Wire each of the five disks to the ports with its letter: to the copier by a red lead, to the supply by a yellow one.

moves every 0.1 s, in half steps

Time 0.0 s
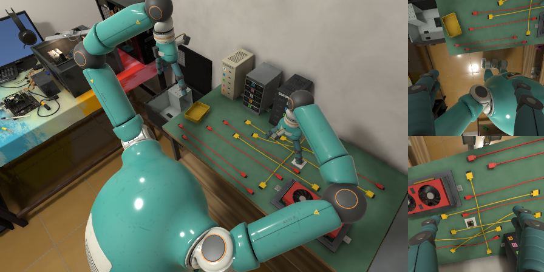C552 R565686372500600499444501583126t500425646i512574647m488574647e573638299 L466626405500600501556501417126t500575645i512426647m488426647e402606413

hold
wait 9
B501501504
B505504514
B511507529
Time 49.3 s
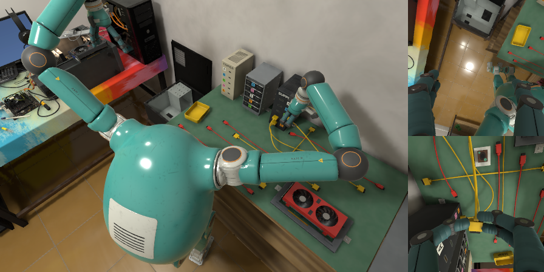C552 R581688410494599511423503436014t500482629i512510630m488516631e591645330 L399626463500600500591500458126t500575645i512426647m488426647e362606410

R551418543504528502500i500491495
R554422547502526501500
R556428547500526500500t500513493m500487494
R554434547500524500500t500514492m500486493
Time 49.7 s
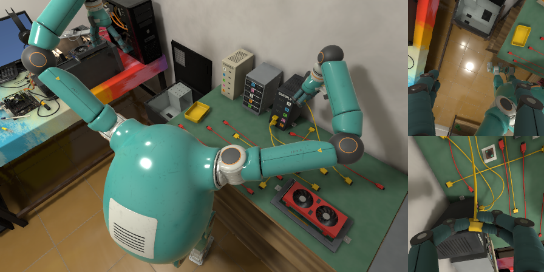C552 R593671420495599514412502453014t500482629i512509630m488516631e592643343 L399627463500600500591501458126t500575645i512426647m488426647e362606410

R548440542500520500500
R538452533501516498500
R526466522503514497500
R498494506498514499500t500513493m500487494
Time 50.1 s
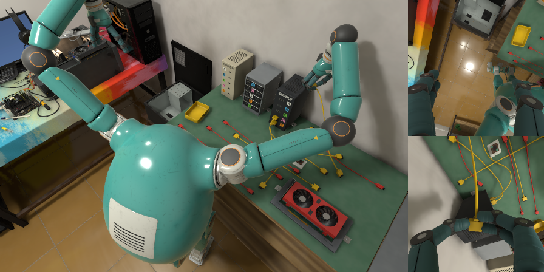C552 R602660427497599515406503465014t500482629i512509630m488516631e590640355 L399627463500600500591501458126t500575645i512426647m488426647e362606410

R472520490493518501500t500511494i500493496m500488494
R459532483500520500500t500510495i500494497m500489495
R454534481508522497500
R445542477506528496500t500511494i500493496
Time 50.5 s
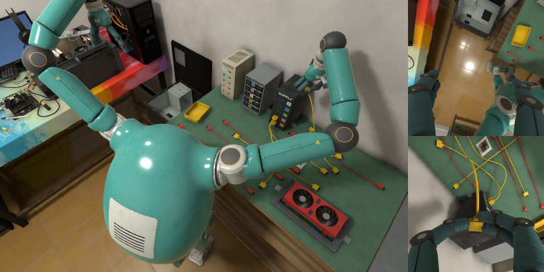C552 R594665424501599516402504480014t500481630i512510630m488516631e592642348 L399627463500600500591500458126t500575645i512426647m488426647e362606410

R437550476502532501500t500512493i500492495m500488494
R437554480501534503500t500514493i500491495m500487494e499500465
R444554488499534502500t500514492m500486493
R454554496499534502500
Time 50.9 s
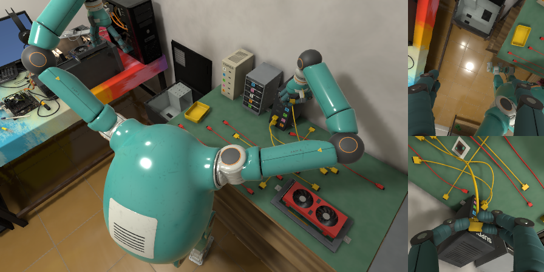C552 R580677420505599516400505505014t500482630i512510630m488516632e592642341 L399626463500600500591500458126t500575645i512426647m488426647e362606410

R464556504499534502500t500513493m500487494
R468554510501536503500t500510495i500493497m500489495
R470552514501536503500
R472554514501534503500
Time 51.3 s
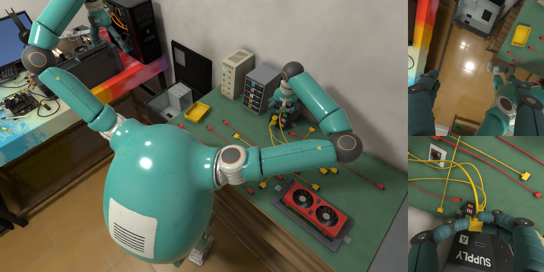C552 R573689421509599514405504532014t500482630i512510630m488516632e592644344 L399627463500600500591500458126t500575645i512426647m488426647e362606410

R474554515500534500500i500493496
R475554518500534500500
R478556521502534501500
R493552527502528501500e500508530
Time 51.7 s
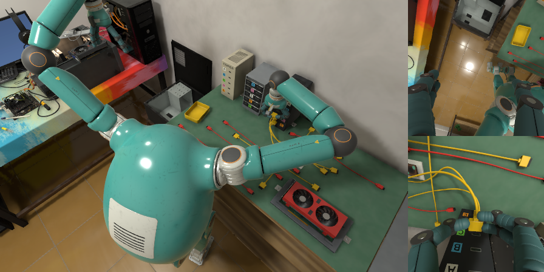C552 R568701425512599512417503555014t500481630i512510630m488516632e593647351 L399627463500600500591500458126t500575645i512426647m488426647e362606410

R508544532500518500500e500510530
R518526529500510500500e500508522
R520510524e500504511
R512502512e500502506
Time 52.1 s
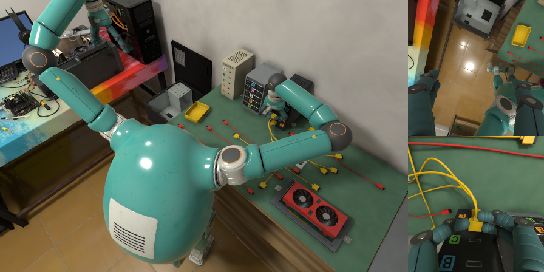C552 R571708431513599511422503563014t500481630i512510630m488516632e593649356 L399627463500600500591500458126t500575645i512426647m488426647e362606410

Re501504503
R500500500
hold
hold
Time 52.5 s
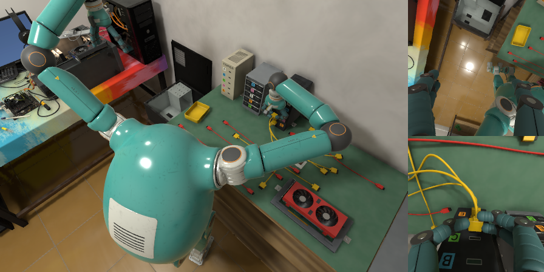C552 R571708432513599511422503562014t500481630i512510630m488516632e593649357 L399627463500600500591500458126t500575645i512426647m488426647e362606410

hold
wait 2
R497500497
R494498493
R496496498499498502500
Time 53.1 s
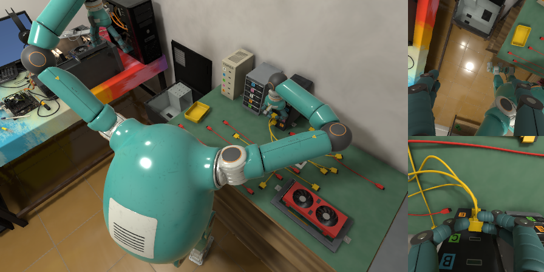C552 R570708431513598511422503562014t500481630i512510630m488516632e593649356 L399627463500600500591500458126t500575645i512426647m488426647e362606410

R504496506
R507498509498498499500
R507498509
R510500508
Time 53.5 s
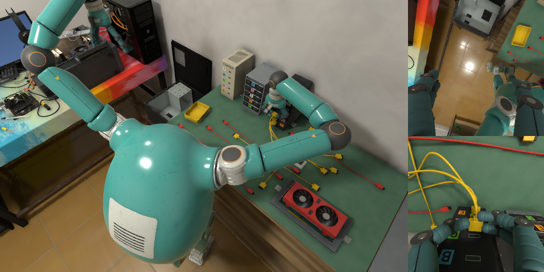C552 R572707433513599511421504561014t500481630i512510630m488516632e593649358 L399627463500600500591500458126t500575645i512426647m488426647e362606410

R508500508
R508500508
R508500508
R508500508
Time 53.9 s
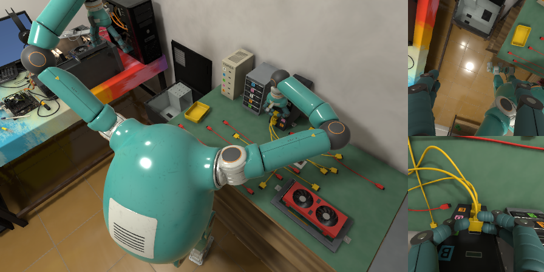C552 R573707434513599510421504561014t500481630i512510630m488516632e593650359 L399627463500600500591500458126t500575645i512426647m488426647e362606410

R508500508t500512494i500492496m500488495
R508500508t500513493i500491495m500487494
Rt500514492i500490494m500486493
hold
hold
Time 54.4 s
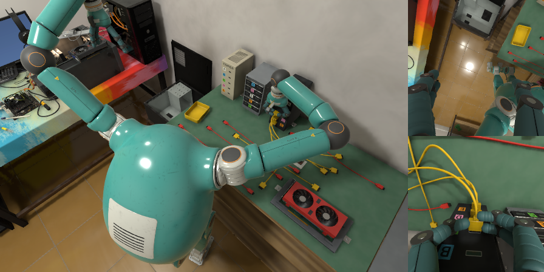C552 R573707435513599510421504561014t500482630i512510630m488516632e593650359 L399626463500600501591500458126t500575645i512426647m488426647e362606410

R511500511
R514500514
R516500518
R518500518
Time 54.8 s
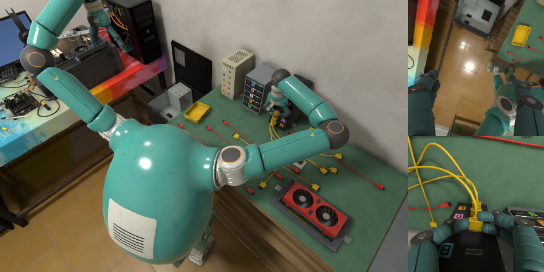C552 R574707435513599510421504561014t500481630i512510630m488516632e593650360 L399626462500600501591500458126t500575645i512426647m488426647e362606410

R519502521
R518502520
R518502520
R515502517
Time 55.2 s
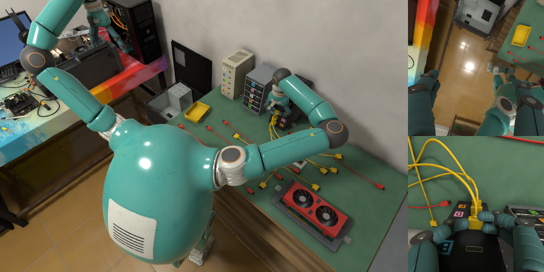C552 R575707436513599510421504561015t500481630i512510630m488516631e592650360 L398626462500600501591500458126t500575645i512426647m488426647e362606410

R511500511
R506500507
R499502502
R496502498
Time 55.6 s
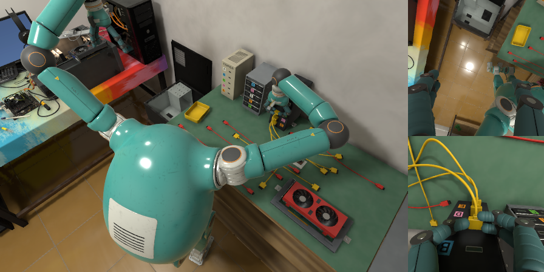C552 R575707436513599511421504561015t500481630i512510630m488516631e593650360 L399627463500600500591500458126t500575645i512426647m488426647e362606410

R497502497
hold
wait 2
Rt500510494i500496496m500492495
Rt500500499i500507499m500502498
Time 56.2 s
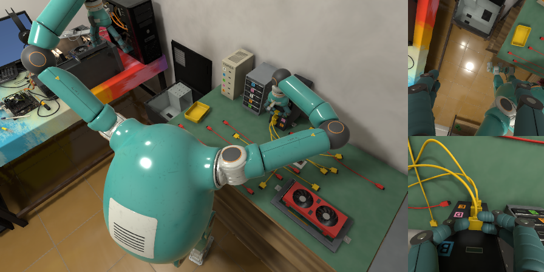C552 R575707436513599511421504561015t500481630i512510630m488516631e593650359 L399627463500600500591500458126t500575645i512426647m488426647e362606410

Rt500493501i500514500m500508499
Rt500492500i500514501m500509499
R498500499t500492500m500508500
Rt500497499m500504500
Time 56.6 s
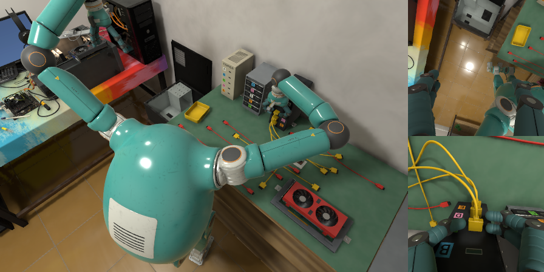C552 R574707436513599511421504561030t500475630i512523630m488523630e593650359 L399627463500600500591500458126t500575645i512426647m488426647e362606410

Ri500501500m500501500
Rt500501500
hold
R498496499
R489480489
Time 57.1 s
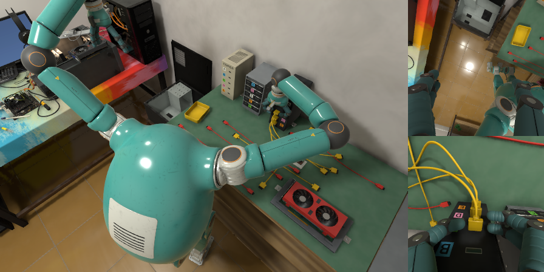C552 R574706435513599511421504561034t500474629i512525630m488525630e593650359 L399627463500600500591500458126t500575645i512426647m488426647e362606410

R482464475500504500500
R493458449499516502500
R513460427499530502500
R534478414499544502500
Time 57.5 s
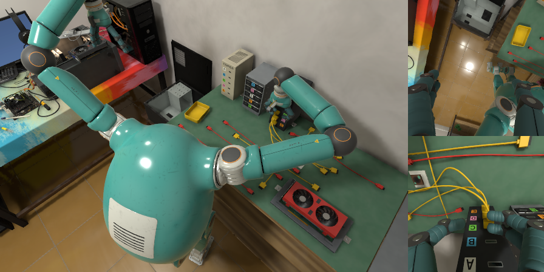C552 R575698423514599509432503573034t500474629i512525630m488525630e593647350 L399627463500600500591500458126t500575645i512426647m488426647e362606410

R549496410499552502500
R559510412499554502500
R563518416500554504500
R570528425500552504500
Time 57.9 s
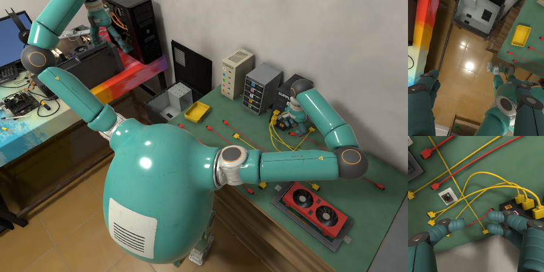C552 R588700403514599503468502595034t500474629i512525630m488525630e591645330 L399627463500600500591500458126t500575645i512426647m488426647e362606410

R577536435499552502500
R581540441500552500500
R583540442500552500500e487504458
R583540442501552503500
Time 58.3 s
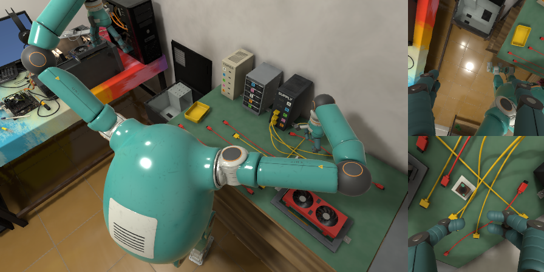C552 R606709390513599497507502600034t500474629i512525630m488525630e588645318 L399627463500600500591500458126t500575645i512426647m488426647e362606410

R580540443502550501500
R581542441500550500500
R580540443500550500500
R574538448502546501500
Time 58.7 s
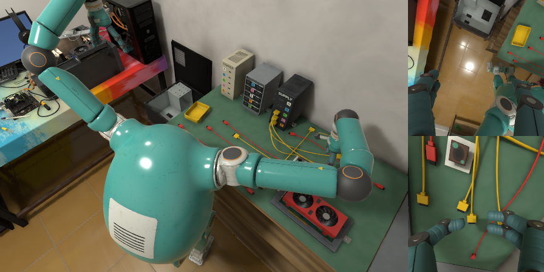C552 R624718377510599494544501590034t500474629i512525630m488525630e586645314 L399627463500600500591500458126t500575645i512426647m488426647e362606410

R562538456503538499500
R535536473501522498500
R512532492500508500500
R502520501500502500500
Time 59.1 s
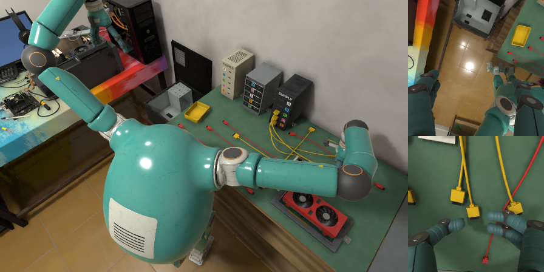C552 R630726372509599493557501582034t500474629i512525630m488525630e587645315 L399627463500600500591500458126t500575645i512426647m488426647e362606410

hold
R500500500
hold
R500500500
R496504500501494498500
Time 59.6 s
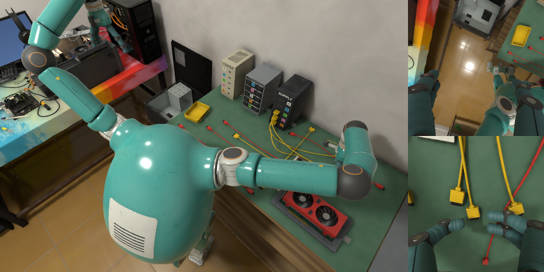C552 R630726372510599493556500583034t500474629i512525630m488525630e587645316 L399627463500600500591500458126t500575645i512426647m488426647e362606410

R490510498501486498500
R488516497500482500500
R488522497500484500500
R492524499500490500500
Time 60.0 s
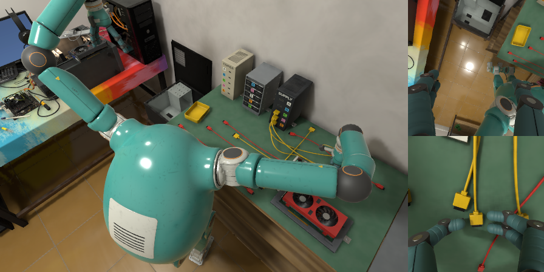C552 R628730371511599494546500589034t500474629i512525630m488525630e587645314 L399627463500600500591500458126t500575645i512426647m488426647e362606410

R497520501
R499516502
R500514500
R501508498
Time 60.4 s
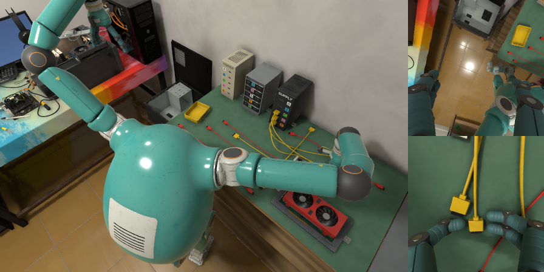C552 R628733372511599495546499589034t500474629i512524629m488525630e587645315 L399627463500600500591500458126t500575645i512426647m488426647e362606410

hold
hold
Rt500504500i500497501m500496500
R501506498498500499500t500511500i500489501m500488500
hold
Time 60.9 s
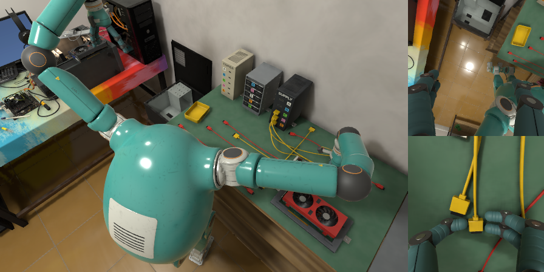C552 R628733372511599495546499589022t500480629i512519629m488519631e587645315 L399627463500600500591500458126t500575645i512426647m488426647e362606410

Rt500509500i500489501m500489500
Rt500497500i500502501m500499499
Rt500501497i500502499m500494496
Rt500506494i500499497m500490493
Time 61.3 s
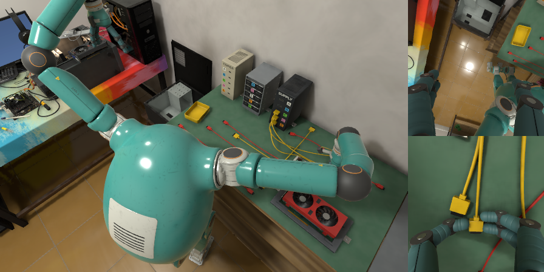C552 R628733372511599495546500589018t500481629i512515629m488518631e587645315 L399627463500600500591500458126t500575645i512426647m488426647e362606410

Rt500508494i500497498
Rt500511495i500494499m500488495
hold
Ri500496500m500487495
Rt500511495m500486494
Ri500496499m500486494
R500502500
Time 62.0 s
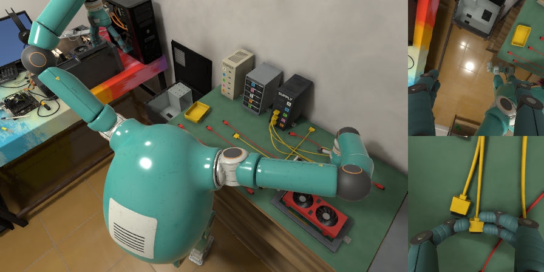C552 R628733372511599494546500589015t500482628i512512628m488517630e587645315 L399627463500600500591500458126t500575645i512426647m488426647e362606410

R500496500
R500488500
R500472500t500510495i500497499m500487494
R497458503500498500500t500507496i500499500m500489495
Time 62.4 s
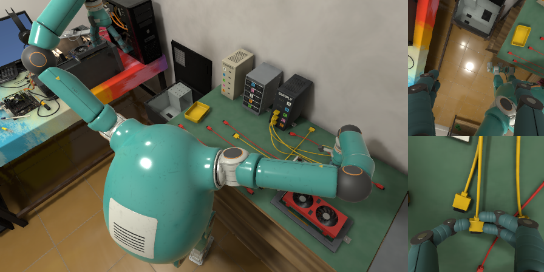C552 R628730372511599494546500589015t500482629i512512628m488517631e587645314 L399627463500600500591500458126t500575645i512426647m488426647e362606410

R479444515500490500500
R456436532500482500500
R439442546500476500500e498502495
R427454554500470500500e505506504
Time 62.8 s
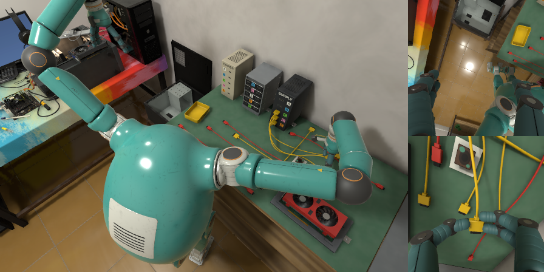C552 R617716380512599496532500595015t500482629i512513629m488517631e585644312 L399627463500600500591500458126t500575645i512426647m488426647e362606410

R424460557500466500500t500509496i500497499m500488494
R424462557500466500500t500507497i500498500m500489495
R422462556500468500500
R421460558500468500500
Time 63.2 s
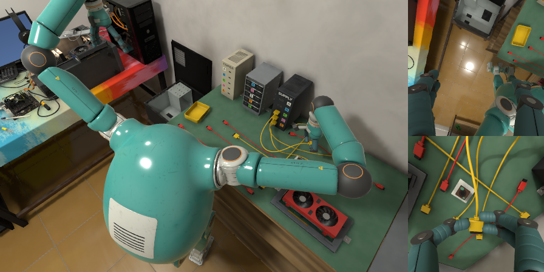C552 R600707392514599500506499600015t500482629i512512629m488517631e587644317 L399627463500600500591501458126t500575645i512426647m488426647e362606410

R423460559500468500500
R423462559500468500500
R424466562499466502500
R424474563499466502500
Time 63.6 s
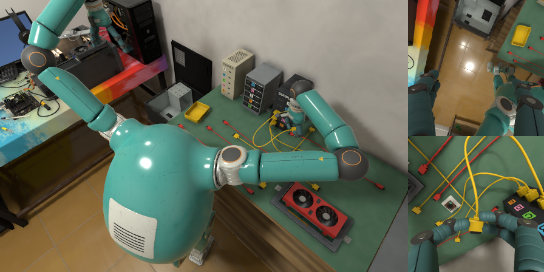C552 R583699406513599503481500598015t500482629i512512629m488517631e591645329 L399627463500600500591501458126t500575645i512426647m488426647e362606410

R426484569500466500500
R427494571500464500500
R429498572502464501500e500500587
R429500572502466501500e493496588
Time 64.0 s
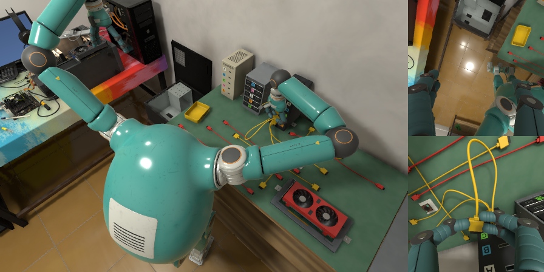C552 R569698420512599506458499591015t500482629i512512629m488517631e593646348 L399627463500600500591501458126t500575645i512426647m488426647e362606410

R427500571500466500500
R427500571500464500500
R429502572502464501500
R431510571502466501500
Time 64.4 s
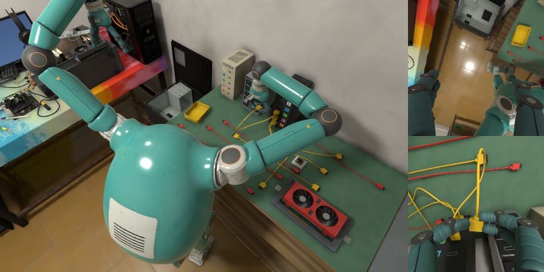C552 R550698438510599510433499574015t500482629i512512629m488517631e589647369 L399627463500600500591501458126t500575645i512426647m488426647e362606410

R439534563500470500500
R451560551500476500500
R474584530502486501500e491530533
R496594516502494501500t500508496i500498499m500489495
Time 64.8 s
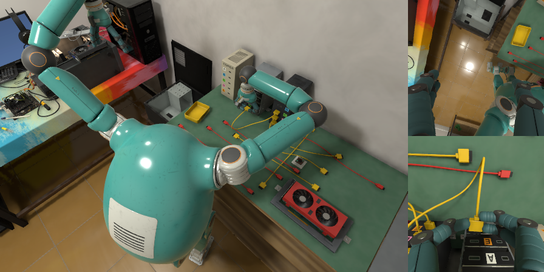C552 R542713447508599511422500563015t500482629i512512629m488517631e585652383 L399626463500600500591500458126t500575645i512426647m488426647e362606410

R513584516t500510495i500497498m500488494
R525566523t500509495
R526538526t500508496i500499499m500489495
R523514523
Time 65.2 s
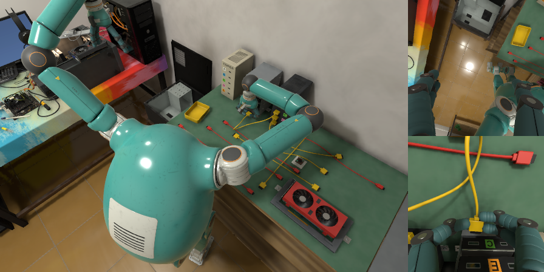C552 R546725452508599511422499563015t500482629i512512629m488517631e585659385 L399627463500600500591500458126t500575645i512426647m488426647e362606410

R514502512
hold
hold
hold
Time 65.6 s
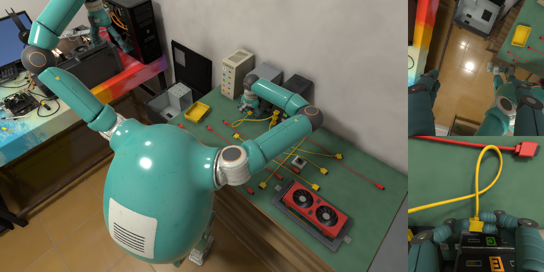C552 R547725453508599511422499563015t500482629i512513629m488517631e585660385 L399627463500600500591500458126t500575645i512426647m488426647e362606410

hold
R499500497498500499500
R498500495496498498500
R506500502496498498500
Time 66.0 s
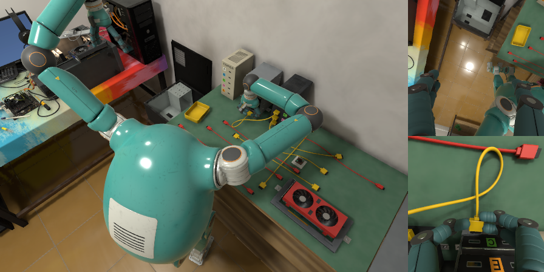C552 R547725452508599510421501562015t500482629i512513629m488517631e584660385 L399627463500600500591500458126t500575645i512426647m488426647e362606410

R512500512
R514500514498500499500
R512500514
R511498511
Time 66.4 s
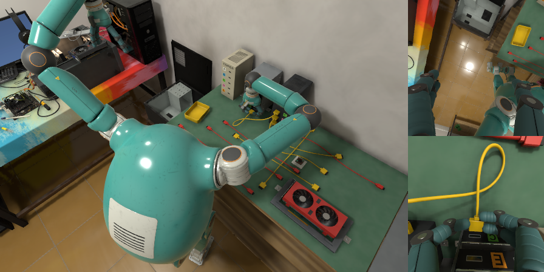C552 R550725455509599508421502562015t500482629i512513629m488517631e584660387 L399627463500600500591500458126t500575645i512426647m488426647e362606410

R510498508
R508500508
R508500508
R508500508
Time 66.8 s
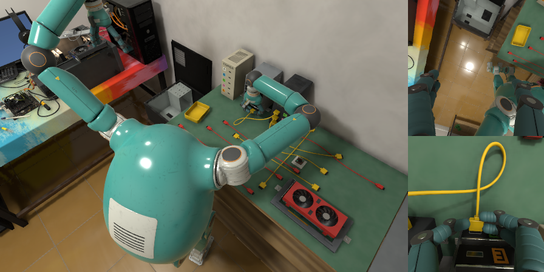C552 R552725457509599508421502562015t500482629i512513629m488517631e583660387 L399627463500600500591500458126t500575645i512426647m488426647e362606410

R508500508i500498499m500488494
Rt500509495i500497499m500487494
Rt500511494i500496498m500486493
R506500507
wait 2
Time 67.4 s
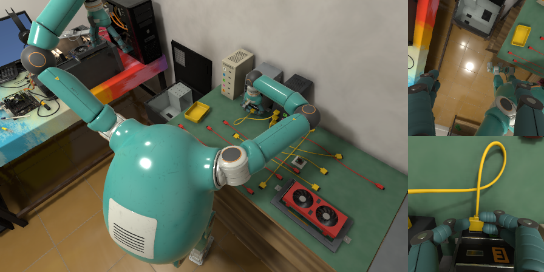C552 R552725457509599508421502562015t500482629i512512629m488517631e583660387 L399626463500600501591500458126t500575645i512426647m488426647e362606410

R511500511
R514500514
R515500515
R517502516
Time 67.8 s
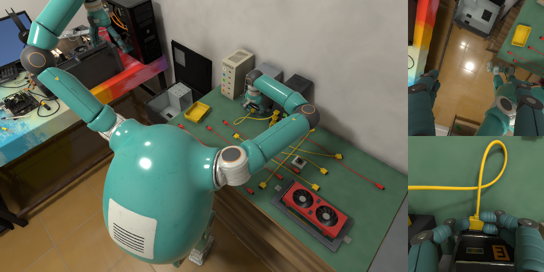C552 R553725458508599508421502561016t500482629i512513628m488517631e583661388 L399626463500600501591500458126t500575645i512426647m488426647e362606410

R518502518t500511493i500494497m500487494
R520500519
R520500519
hold
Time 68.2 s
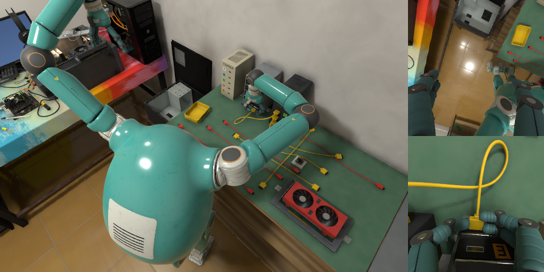C552 R553725458508599508421502561016t500482629i512513628m488517631e583661388 L398626462500600501591500458126t500575645i512426647m488426647e362606410

R511500511
R506500507
R502500501
R497500497
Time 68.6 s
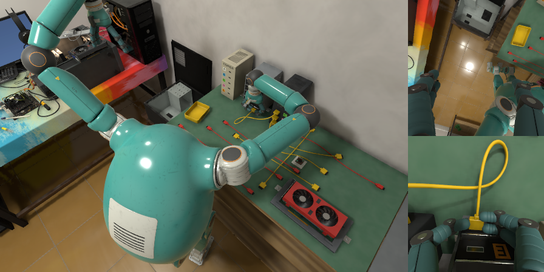C552 R553725458509599509421502562016t500482629i512513628m488517631e583661388 L399627463500600500591500458126t500575645i512426647m488426647e362606410

hold
Rt500510495i500495498m500488495
Rt500509496i500496499m500489496
Rt500508496i500497499m500490496
Rt500507496m500491496
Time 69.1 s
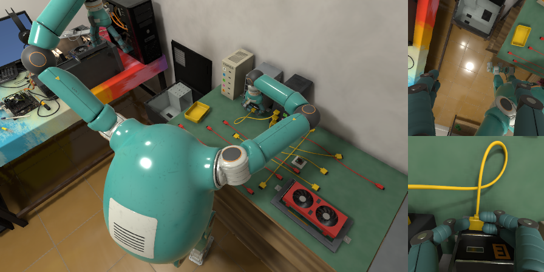C552 R553725458509599509421502562016t500482629i512513629m488517631e583661388 L399627463500600500591500458126t500575645i512426647m488426647e362606410

Rt500503498i500499499m500497498
Rt500499500i500501500m500501500
Rt500498500i500502500m500502500
Rt500497500i500503500m500503500
Rt500496500i500504500m500504500
Rt500493500i500509501m500507500
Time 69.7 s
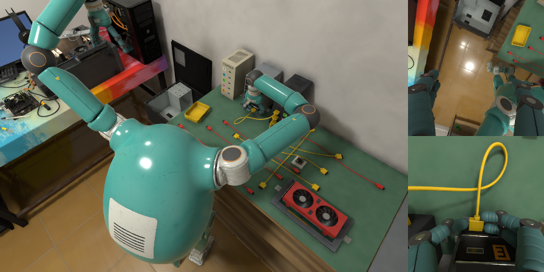C552 R553725458509599508421502562022t500479629i512516629m488520631e583661387 L399627463500600500591500458126t500575645i512426647m488426647e362606410

R500500500t500495500i500508501m500505499
Ri500507501
hold
hold
